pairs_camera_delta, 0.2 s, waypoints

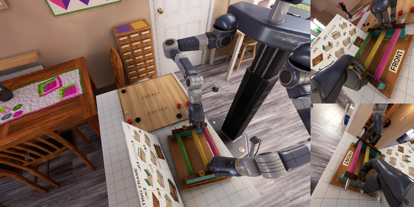R 233 111 842, 10 64 76, 3 76 -65, 18, tips 15 31 124, 24 63 125, 6 65 125, -10 41 57, -21 40 52. L 282 292 683, 10 64 76, 93 21 -30, 18, tips 17 -30 124, 24 -62 125, 6 -63 125, -9 -40 59, -21 -40 53. Base. Camera 1715, -10 -64 -76

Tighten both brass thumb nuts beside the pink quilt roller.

R: position x=+0 y=+0 z=+0 rotation rx=+2.1 ry=+12.4 rz=+14.6 grip=-15 thumb thumb_x=+2 thumb_y=+19 thumb_z=-6 index index_x=-2 index_y=-8 index_z=-2 middle middle_x=+0 middle_y=-10 middle_z=-4 ring ring_x=-1 ring_y=+1 ring_z=-1 little little_x=+0 little_y=+0 little_z=+0 | L: position x=-1 y=+0 z=+0 rotation rx=+1.9 ry=+13.0 rz=+15.1 grip=-15 thumb thumb_x=-1 thumb_y=-18 thumb_z=-5 index index_x=-2 index_y=+8 index_z=-3 middle middle_x=+0 middle_y=+8 middle_z=-4 ring ring_x=-1 ring_y=-1 ring_z=-1 little little_x=+0 little_y=-1 little_z=-1 | base forward=+0 left=+0 turn_left=+0.0
